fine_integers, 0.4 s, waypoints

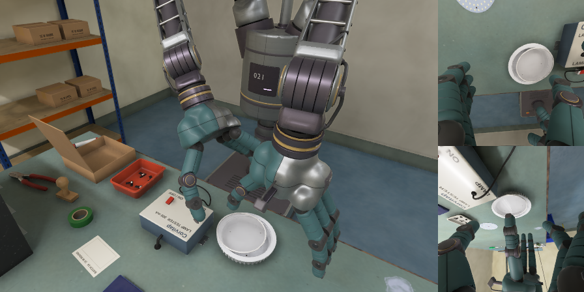R 873 242 886, 19 56 -80, -92 38 5, 172, tips 0 -102 232, 37 164 207, 0 99 235, -37 162 209. L 889 370 862, -7 -3 -100, -8 -100 4, 202, tips 0 120 232, 37 -117 234, 0 -117 234, -37 -117 234. Camera 1321 471 1347, -72 -44 -54, -53 85 2
87343,24164,88645,-14190,21655,5220,17243,0,-10163,23224,3685,16381,20672,0,9910,23491,-3685,16202,20875,88903,37008,86201,31024,-1245,-1060,20170,0,11955,23180,3685,-11688,23449,0,-11689,23448,-3685,-11689,23448

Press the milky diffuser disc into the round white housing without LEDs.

87904,27517,86224,-14570,20738,5427,17275,0,-10152,23223,3685,16414,20642,0,9856,23461,-3685,16376,20680,88888,36906,86150,31017,-1248,-1078,20170,0,11956,23179,3685,-11691,23447,0,-11691,23447,-3685,-11691,23447
